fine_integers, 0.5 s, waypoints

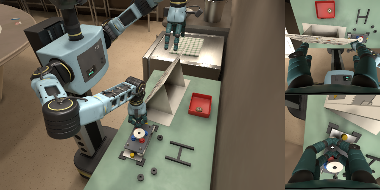R 388 -113 62, 0 0 -100, 94 35 0, 0, tips 19 -6 130, 19 5 130, -19 6 131, -19 -5 130. L 491 88 401, 0 0 -100, 0 -100 0, 112, tips 19 66 131, 19 -66 131, -19 -66 131, -19 66 131. Base. Camera 640 -609 729, -30 68 -67, 93 37 -5
38755,-11286,6168,17852,25833,27,0,1867,-601,13041,1857,522,13029,-1857,619,13071,-1857,-520,13003,49144,8820,40143,-31405,-3,35,11170,1857,6610,13104,1857,-6609,13104,-1857,-6608,13104,-1857,6615,13101,0,0,0

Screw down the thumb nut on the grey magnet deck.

38708,-11260,6320,6966,30650,48,743,1886,-1208,13138,1857,1143,13132,-1857,1242,13136,-1857,-1256,13108,49118,8834,40148,-31402,-2,47,11170,1857,6610,13104,1857,-6609,13104,-1857,-6608,13104,-1857,6615,13101,2,2,-1
